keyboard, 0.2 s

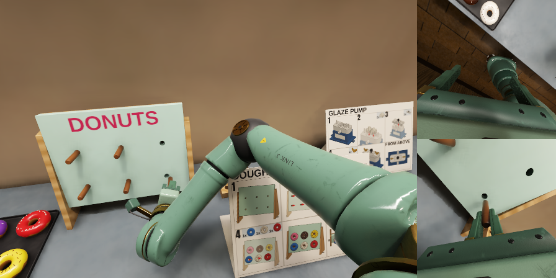R -113 481 407, -5 30 95, 22 -93 30, 15. L -416 306 -23, 0 100 0, 83 0 56, 110. Base. Head -34 36. Camera 626, 0 59 81, 100 0 0

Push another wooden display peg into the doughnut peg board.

R> a5 r1 x15
